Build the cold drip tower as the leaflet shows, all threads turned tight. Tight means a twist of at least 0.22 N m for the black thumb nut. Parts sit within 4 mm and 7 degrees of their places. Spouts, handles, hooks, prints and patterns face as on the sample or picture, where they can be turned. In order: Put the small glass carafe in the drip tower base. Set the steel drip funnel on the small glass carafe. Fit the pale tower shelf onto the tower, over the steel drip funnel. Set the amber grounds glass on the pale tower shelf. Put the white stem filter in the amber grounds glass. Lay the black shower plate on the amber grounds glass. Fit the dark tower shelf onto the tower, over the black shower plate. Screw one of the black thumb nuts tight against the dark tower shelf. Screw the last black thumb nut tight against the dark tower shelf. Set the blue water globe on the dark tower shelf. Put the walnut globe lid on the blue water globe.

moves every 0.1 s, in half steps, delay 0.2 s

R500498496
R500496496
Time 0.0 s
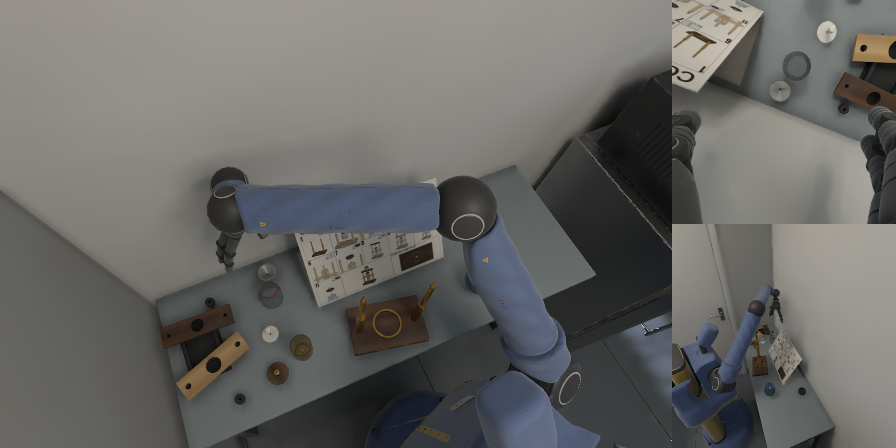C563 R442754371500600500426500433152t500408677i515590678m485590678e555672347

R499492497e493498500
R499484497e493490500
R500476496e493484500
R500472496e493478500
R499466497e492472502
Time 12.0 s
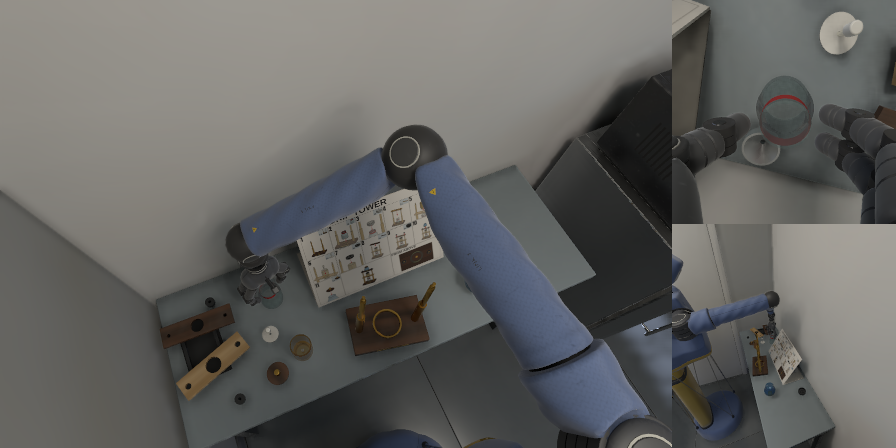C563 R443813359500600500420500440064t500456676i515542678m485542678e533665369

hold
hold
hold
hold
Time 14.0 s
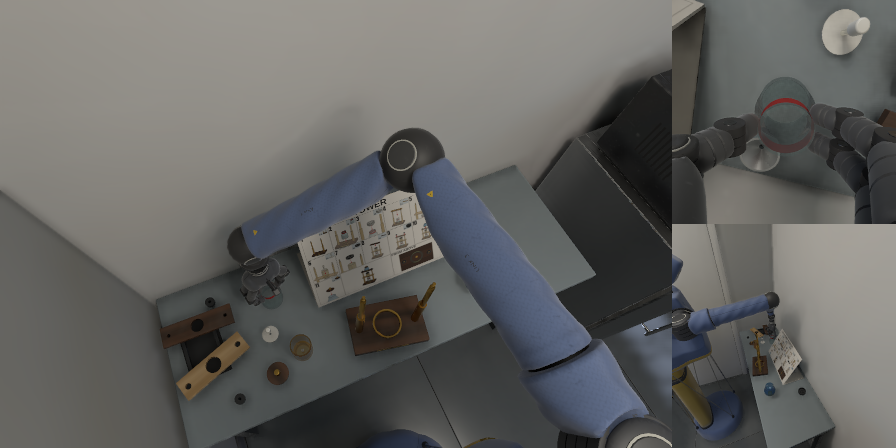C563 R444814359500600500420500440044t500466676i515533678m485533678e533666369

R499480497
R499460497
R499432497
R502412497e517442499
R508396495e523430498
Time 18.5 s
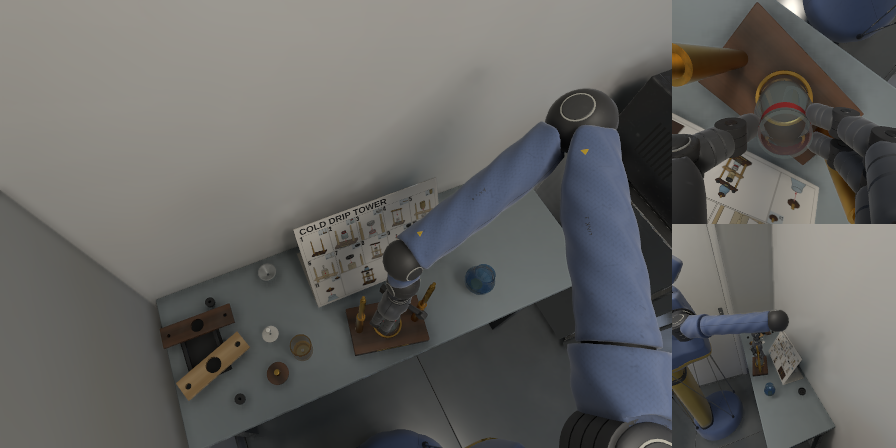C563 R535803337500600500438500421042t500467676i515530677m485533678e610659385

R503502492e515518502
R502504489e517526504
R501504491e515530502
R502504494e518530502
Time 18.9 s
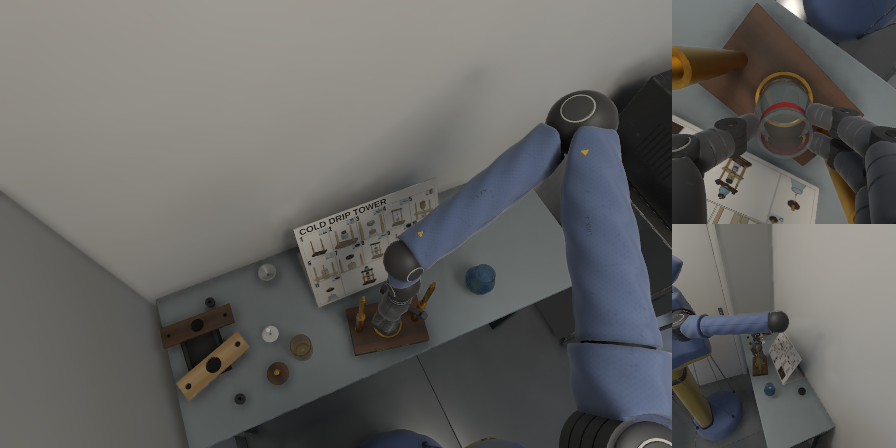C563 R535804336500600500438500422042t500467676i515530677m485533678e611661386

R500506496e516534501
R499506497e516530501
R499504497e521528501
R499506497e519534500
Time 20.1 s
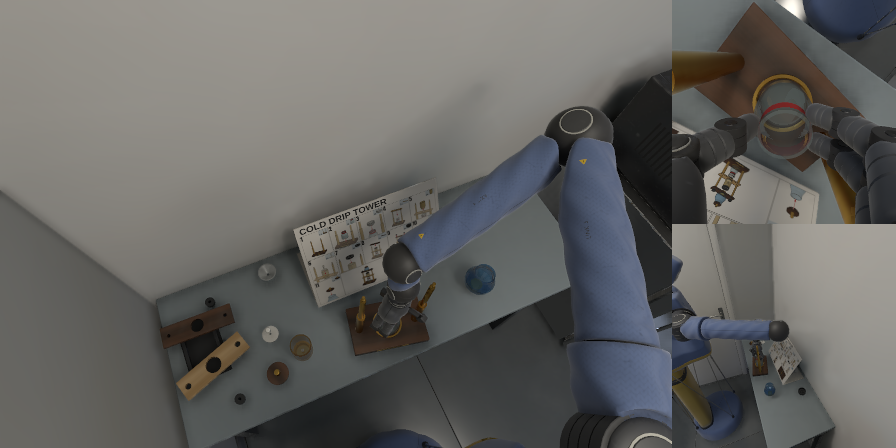C563 R535807336500600500438500421043t500467676i515530677m485534678e615671386

Rt500506499i500498500m500494499
R499498497t500501500i500499500m500499500
Rt500499500i500501500m500501500
Rt500497500i500503500m500503500
Rt500497500i500504500m500504500
Rt500493500i500509500m500507500
Rt500490500i500512500m500508500
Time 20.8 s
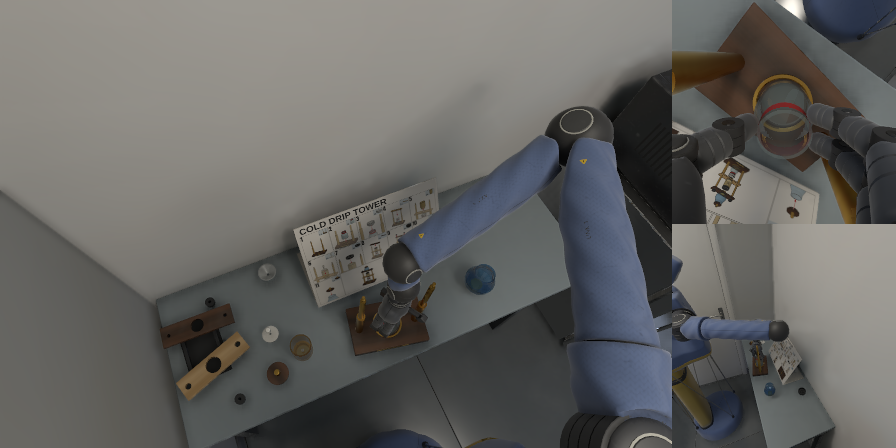C563 R535807336500600500438500421048t500464676i515532677m485536678e615671386

hold
hold
hold
hold
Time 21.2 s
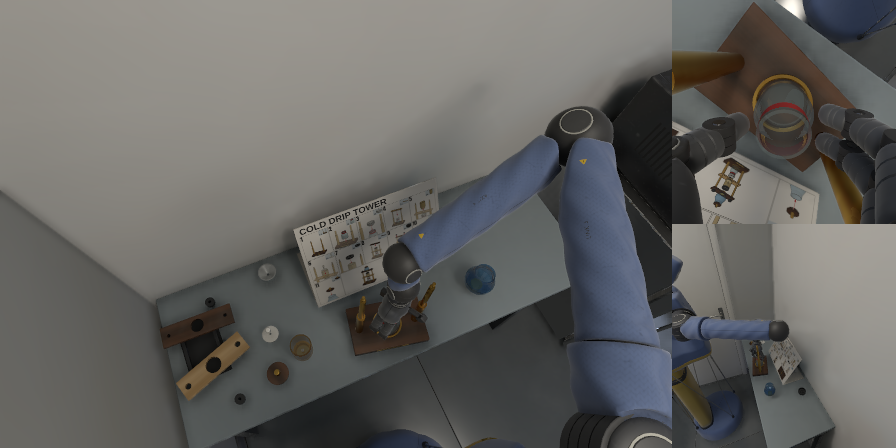C563 R535807336500600500438500421068t500454676i515544677m485544678e615671386

hold
R499474497t500498500i500503500m500503500
R499446497
R498418496e520446491
R499400494i500501501e522430488
R498388496e527424484
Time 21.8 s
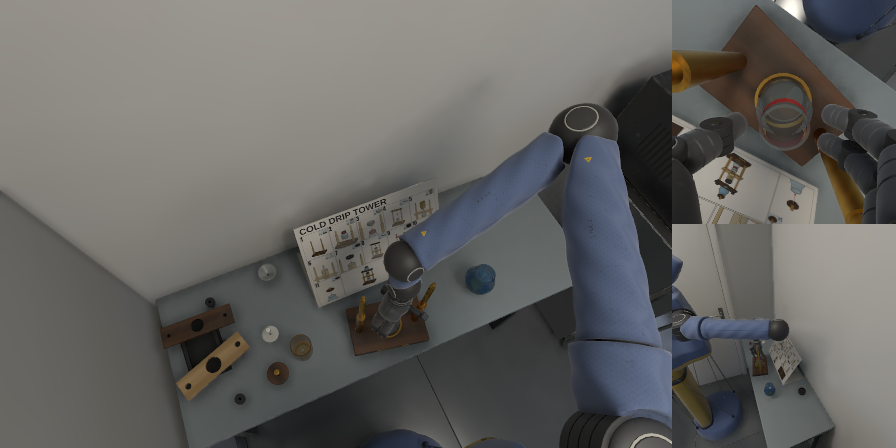C563 R535800336499600500438500422071t500452676i515546677m485546678e617664386

R498386496e531426482
R497386498e535430479
R496386500e536432478
R496386500e537432476
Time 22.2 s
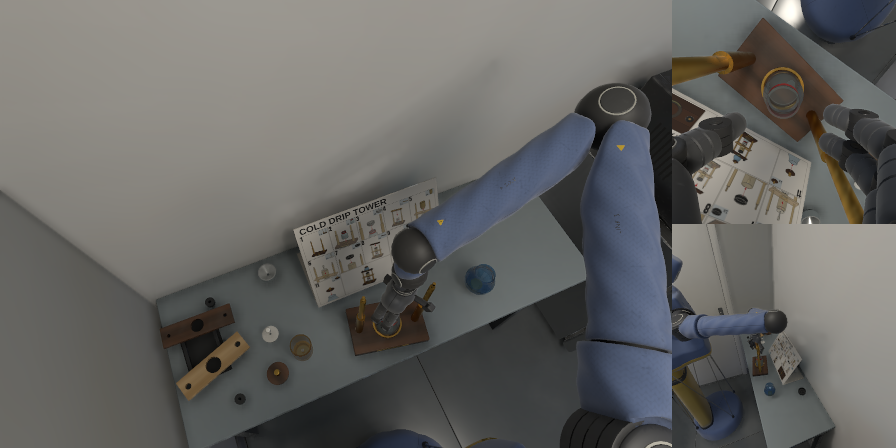C563 R535776335499600501438500422072t500452676i515547678m485546678e623647382

R491386499500502500500e533436474
R483390501e528438475
R476400504e513442475
R463420510500502500500e494432472
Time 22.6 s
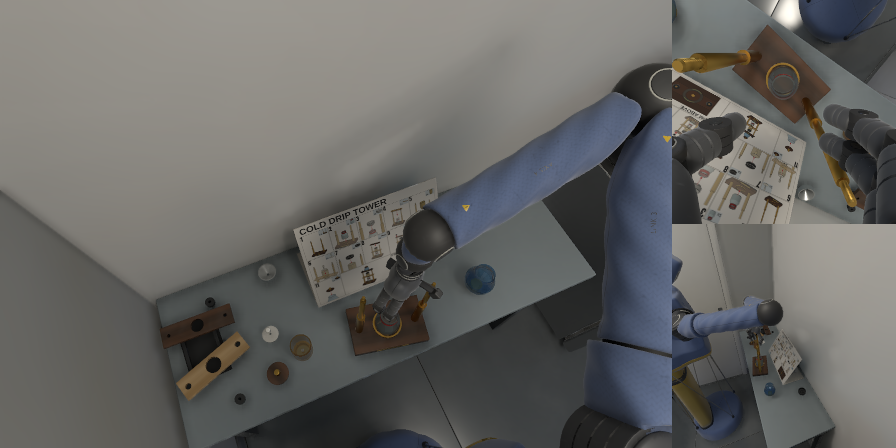C563 R534752336498600501437500422072t500452676i515547678m485546678e629633376

R448444514e473440478
R431472523e452468493
R416496527500502500500e436494507
R409518532e422510514
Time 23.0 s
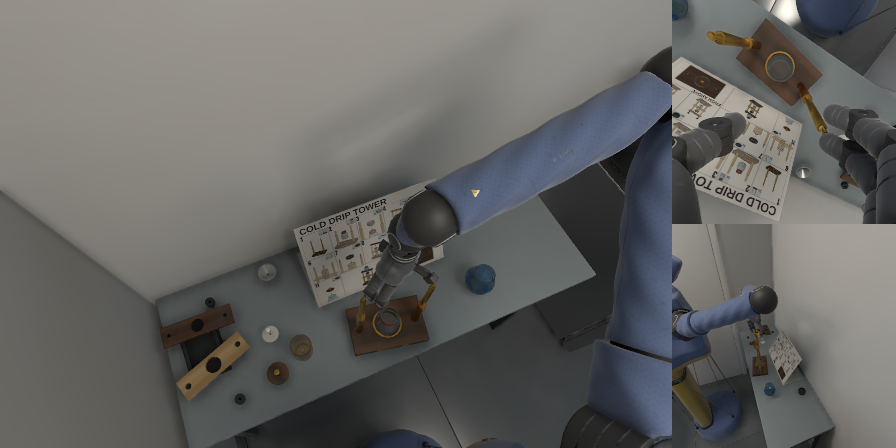C563 R527738338498600501437500423072t500452676i515547678m485546678e625621372

R402528535501502503500e419516515
R403534533
R403534533502502504500
R404534536
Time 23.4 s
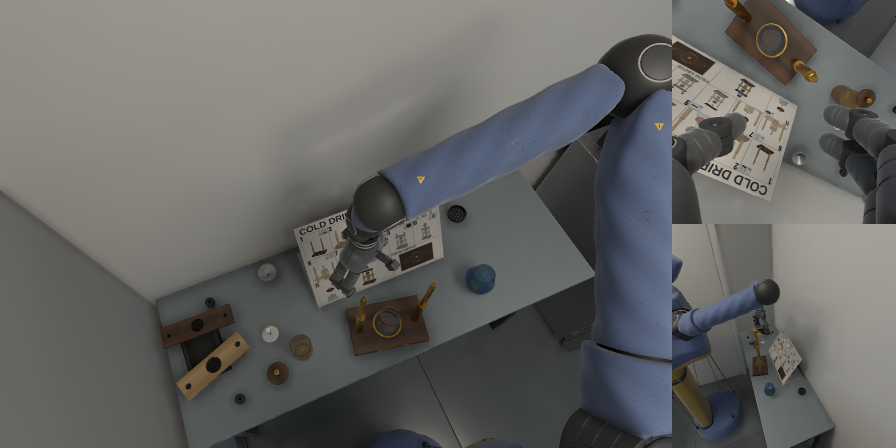C563 R505742347498600500436499424072t500452676i515547678m485546678e603622375

R403534538502502504500e419526505
R404534539502502504500e418528502
R403534540e421530502
R405536541502502504500e423550506
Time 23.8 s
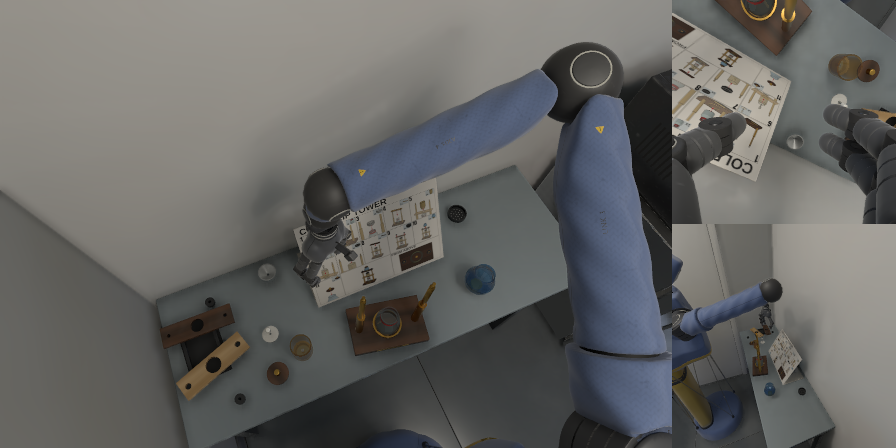C563 R484749356497600500435499424072t500452676i515547678m485547678e584627376

R405536541
R409540542502502504500
R411544543505502503500
R415552541505502503500
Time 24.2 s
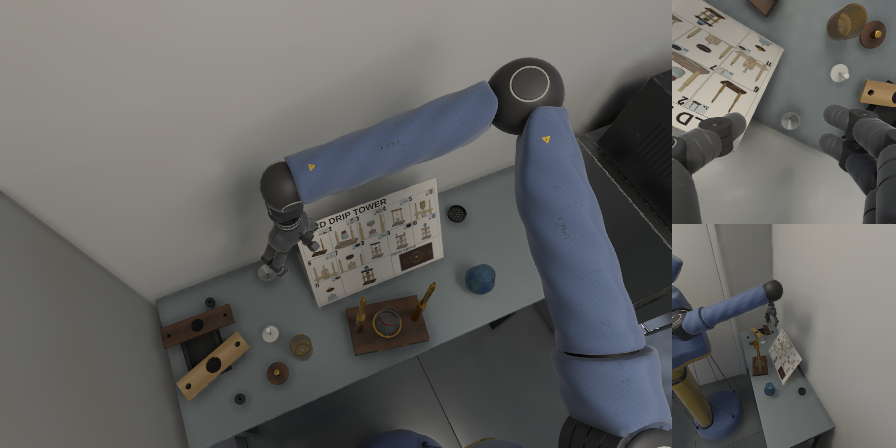C563 R463757365497600500434498425072t500452676i515547678m485547678e566636375

R420562539502502504500e425554490
R435576535502502504500e436560492
R450590527e444570495
R466602516e456576498
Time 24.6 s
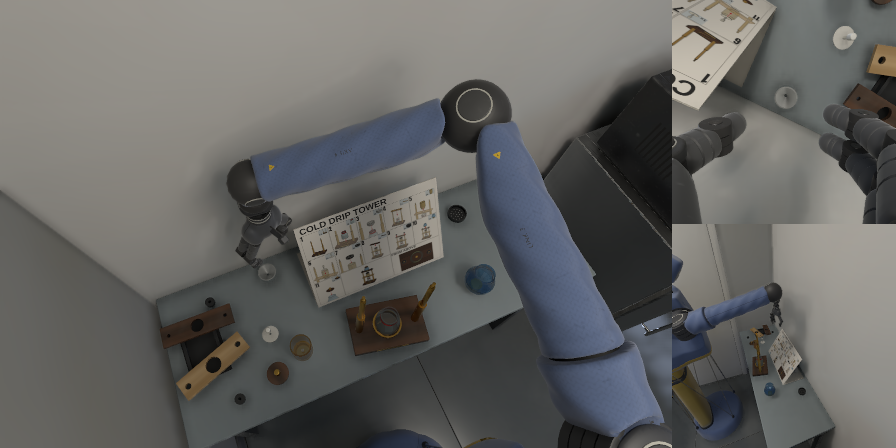C563 R446770375496600501432498426072t500452676i515547678m485547678e550646373

R483606508e468576501
R493610503e473580502
R497610501e480578502
R500612496e481580500
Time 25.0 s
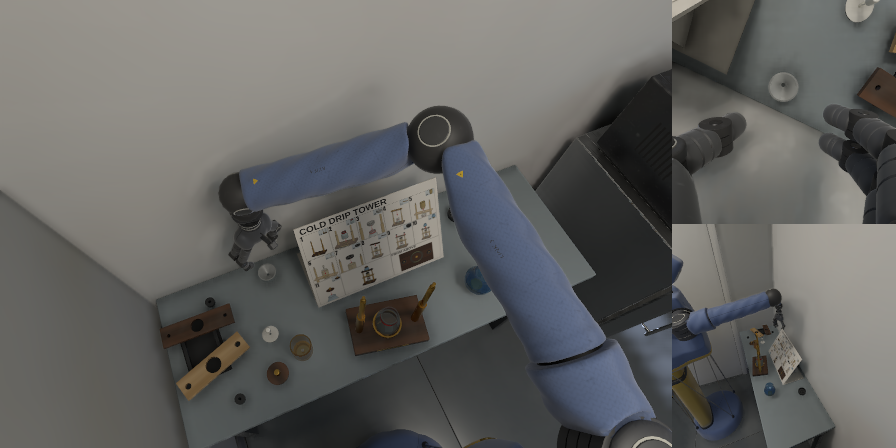C563 R439792379495600501432498426072t500452676i515547678m485547678e542661373

R500606496e481578497
R500584496
R502562497
R501530498
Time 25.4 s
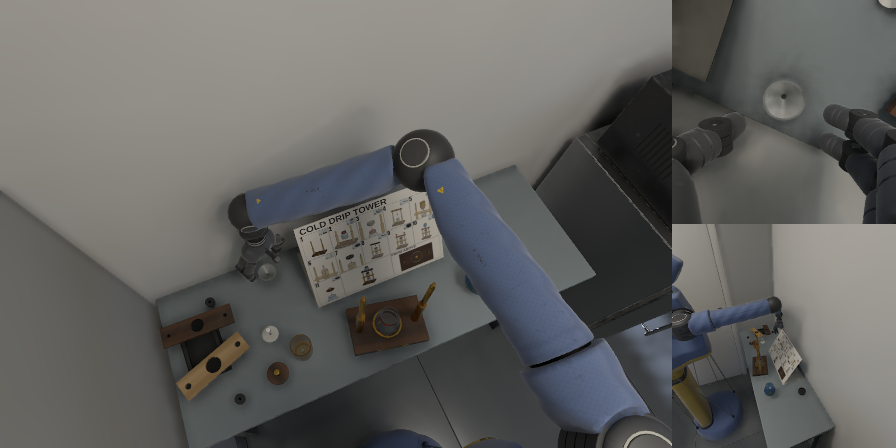C563 R439815379495600501432498426072t500452676i515547678m485547678e538676372

R500508496
hold
hold
R499510497
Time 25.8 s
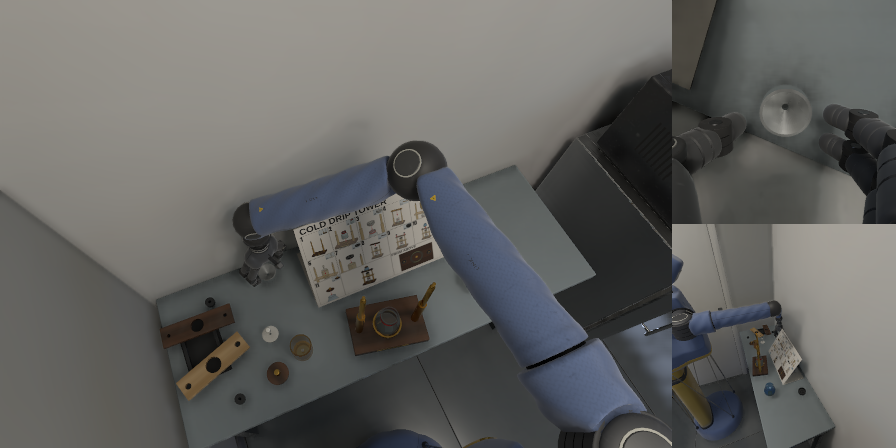C563 R439821379495600502432498426072t500452676i515547678m485547678e537679372

R499526497
R499534497
R499534497
R499528497
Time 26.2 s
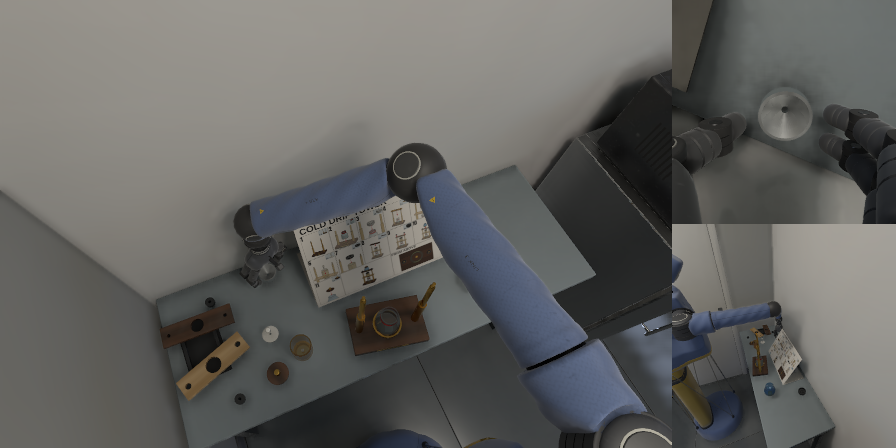C563 R439825379495600502432498426072t500452676i515547678m485547678e536683372

R500520496
R500508496
R499500497500502500500e492504495
hold
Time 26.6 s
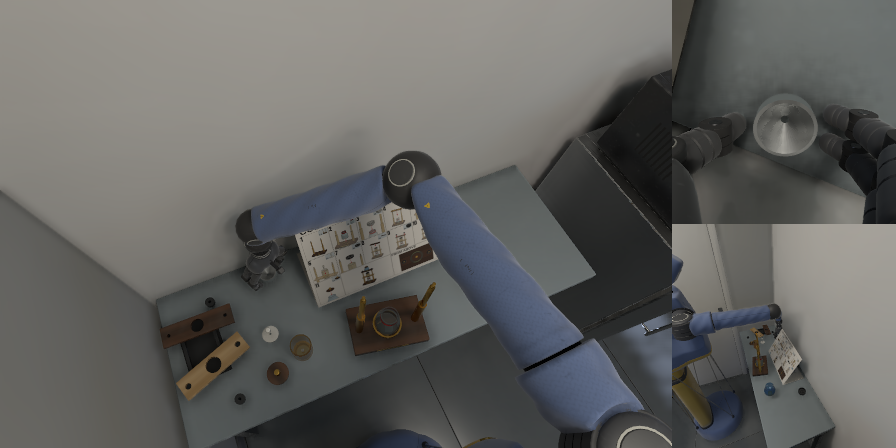C563 R439831379495600502432498426072t500452676i515547678m485547678e536687371

hold
R501498498t500504500i500496500m500496500
R500498500502498501500t500505500i500495500m500495500
Rt500505500i500495500
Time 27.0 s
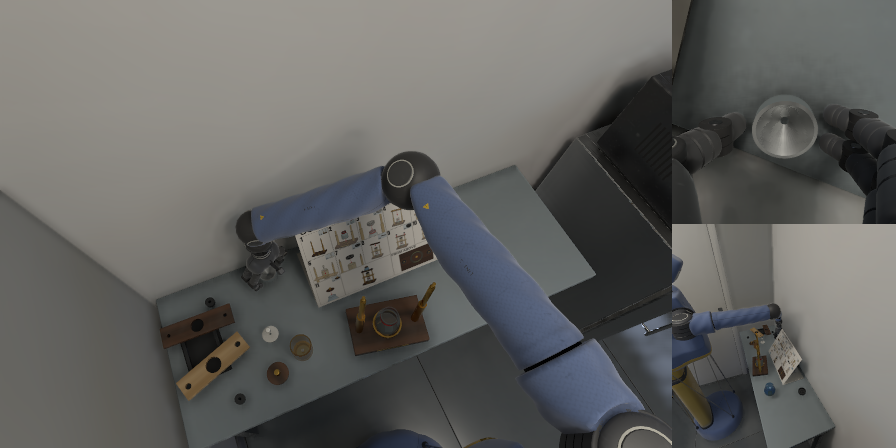C563 R439831379495600502432498427072t500452676i515547678m485546678e535686371

Rt500505500i500495500m500495500
R499496497t500505500i500495500m500495500
Rt500505500i500495500m500495500
Rt500505500i500494500m500495500
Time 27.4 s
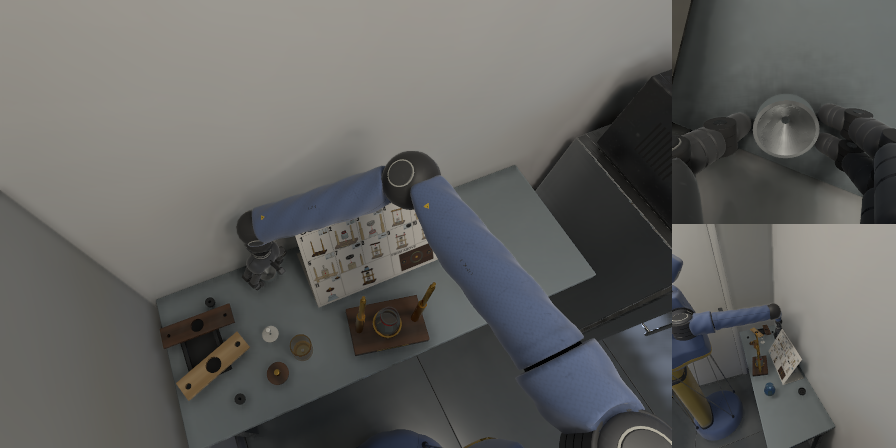C563 R439831379494600502432498426060t500458677i515541678m485541678e535686371

Rt500505500i500494500m500495500
Rt500501500i500499500m500500501
Rt500505499i500496499m500497500
Rt500510498i500493498m500494499
Rt500513497i500490498m500491498
Rt500512497i500491498
Rt500513497i500489498m500490498
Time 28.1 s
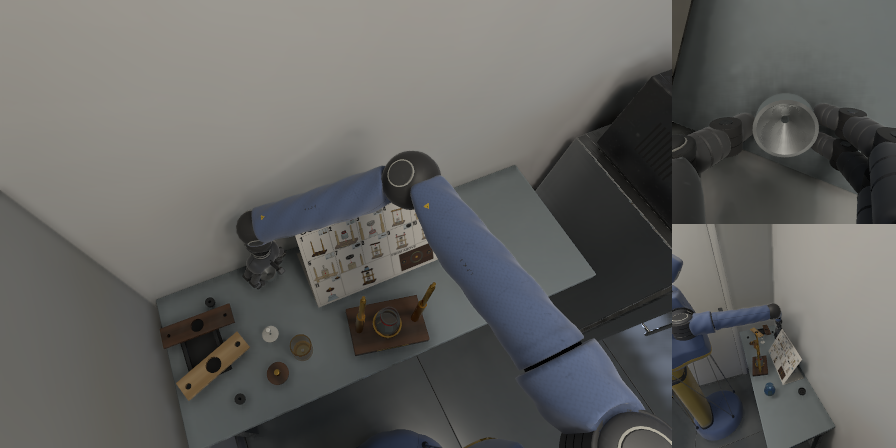C563 R438831379494600502432498426051t500463676i515536678m485536678e535686371

hold
R501494498
R501480498
R499462497
R499434497
R499408497e511448505
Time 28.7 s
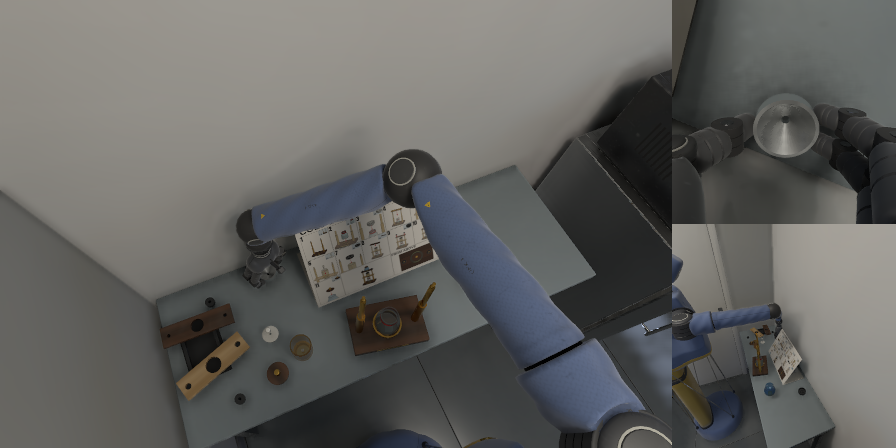C563 R439828379494600502432498426050t500463676i515536678m485536678e536684372

R499392497e510434504
R500386496e509434501
R502382497e516428501
R507388493e517436499
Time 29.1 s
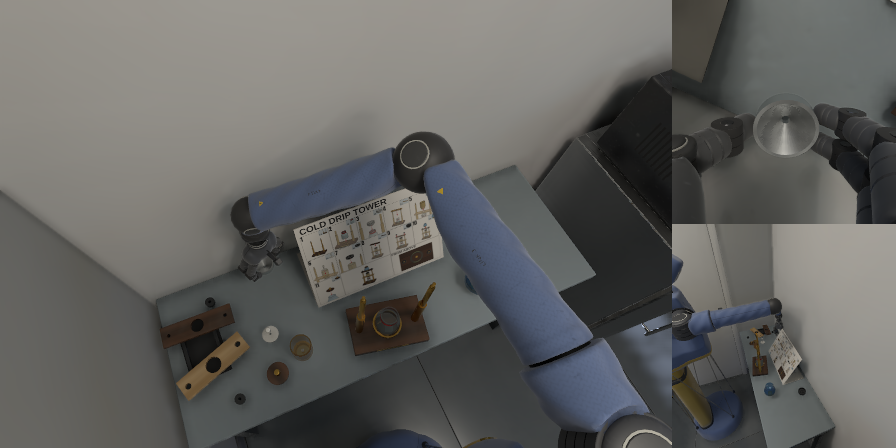C563 R439806379494600503432498426050t500463676i515536678m485536678e541669373

R513384491e522432500
R521388485e528436501
R538398477e543442506
R555410469e556446509
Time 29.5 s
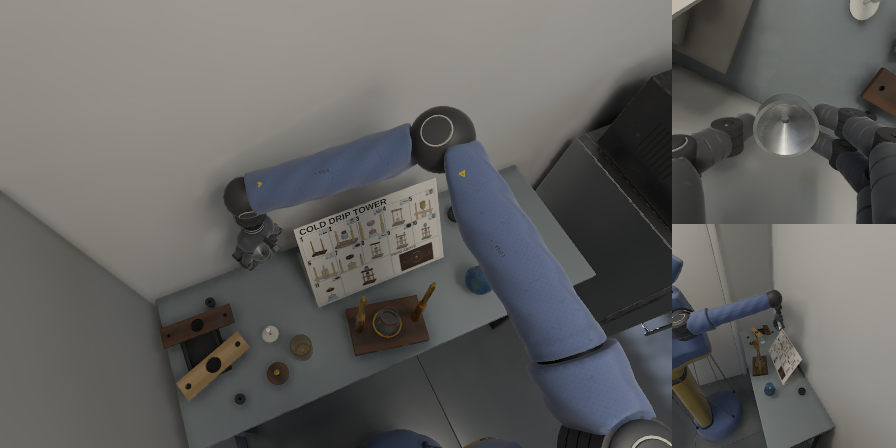C563 R441786378494600503432498426050t500463676i515536678m485536678e545657374

R574428462e570454513
R587440460e579460514
R594452460e583468515
R597458460e586474514
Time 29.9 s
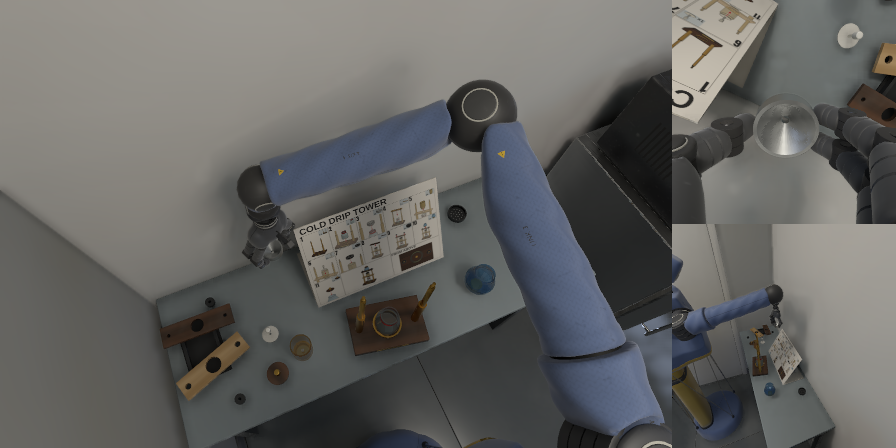C563 R457767370493600503432498426050t500463676i515536678m485536678e564642376

R600462462e590478512
R602464466e593482510
R604464467e596484506
R602464466e595484504
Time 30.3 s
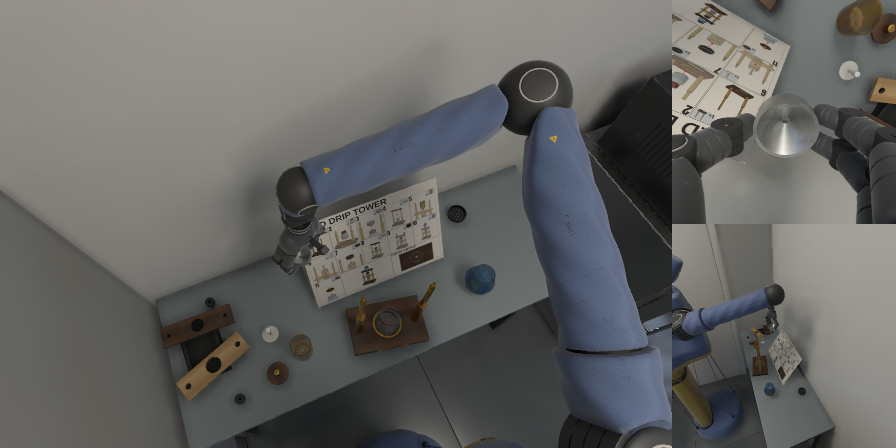C563 R478759363493600503432498426050t500463676i515536678m485536678e584635379

R602466466497496498500e597486500
R601464467e598488496
R602462466499496497500e600488492
R599460463499494497500e600488488
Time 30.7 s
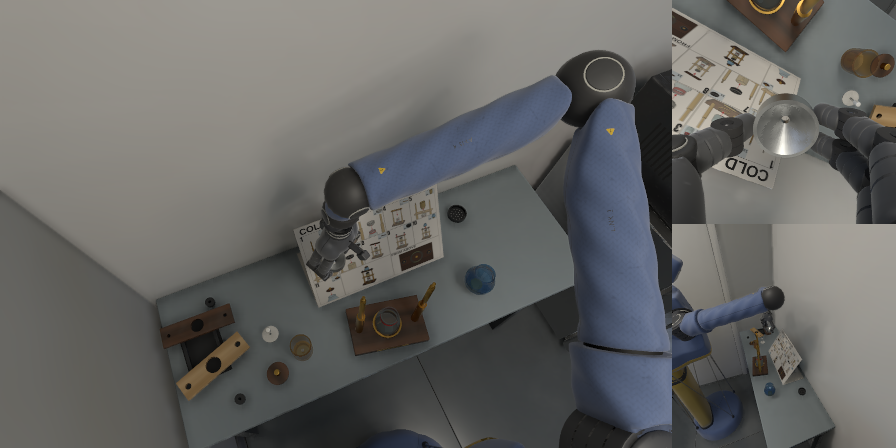C563 R501751356493600503434498425050t500463676i515536678m485536678e606631378

R597458460e601486483
R594458453498496499500e598490480
R580464449498496499500e583494482
R565478449499496497500e561500486
